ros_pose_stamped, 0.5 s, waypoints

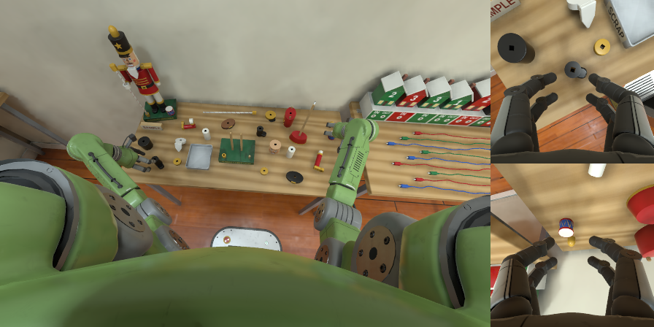R 620 -377 104, 58 -12 -81, 19 98 -2, 51, tips 18 -34 146, 18 34 146, -18 34 146, -18 -34 146. L 410 469 86, 30 -17 -94, -50 -87 0, 48, tips 18 32 147, 18 -32 146, -18 -32 146, -18 32 146. Base. Camera 93 5 805, 43 3 -90, 8 -100 0
right_pose: {position: {x: 0.6205, y: -0.3767, z: 0.1040}, orientation: {x: 0.087, y: 0.947, z: -0.037, w: 0.307}}
right_gripper: {position: 0.0514}
right_thumb: {thumb_x: 0.0184, thumb_y: -0.0337, thumb_z: 0.1463}
right_index: {index_x: 0.0184, index_y: 0.0337, index_z: 0.1462}
right_middle: {middle_x: -0.0184, middle_y: 0.0336, middle_z: 0.1462}
right_ring: {ring_x: -0.0184, ring_y: -0.0339, ring_z: 0.1462}
left_pose: {position: {x: 0.4102, y: 0.4691, z: 0.0863}, orientation: {x: 0.952, y: -0.252, z: 0.167, w: 0.043}}
left_gripper: {position: 0.0481}
left_thumb: {thumb_x: 0.0184, thumb_y: 0.0323, thumb_z: 0.1468}
left_index: {index_x: 0.0184, index_y: -0.0318, index_z: 0.1463}
left_middle: {middle_x: -0.0184, middle_y: -0.0318, middle_z: 0.1463}
left_ring: {ring_x: -0.0184, ring_y: 0.0318, ring_z: 0.1463}
base: {forward: 0.0000, left: 0.0000, turn_left: 0.000}

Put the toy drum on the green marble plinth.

right_pose: {position: {x: 0.6571, y: -0.3982, z: 0.0518}, orientation: {x: 0.147, y: 0.916, z: -0.060, w: 0.370}}
right_gripper: {position: 0.0518}
right_thumb: {thumb_x: 0.0184, thumb_y: -0.0333, thumb_z: 0.1464}
right_index: {index_x: 0.0184, index_y: 0.0340, index_z: 0.1462}
right_middle: {middle_x: -0.0184, middle_y: 0.0340, middle_z: 0.1462}
right_ring: {ring_x: -0.0184, ring_y: -0.0342, ring_z: 0.1462}
left_pose: {position: {x: 0.4104, y: 0.4691, z: 0.0859}, orientation: {x: 0.952, y: -0.252, z: 0.167, w: 0.044}}
left_gripper: {position: 0.0485}
left_thumb: {thumb_x: 0.0184, thumb_y: 0.0325, thumb_z: 0.1469}
left_index: {index_x: 0.0184, index_y: -0.0317, index_z: 0.1465}
left_middle: {middle_x: -0.0184, middle_y: -0.0317, middle_z: 0.1465}
left_ring: {ring_x: -0.0184, ring_y: 0.0316, ring_z: 0.1465}
base: {forward: -0.0001, left: 0.0001, turn_left: 0.000}
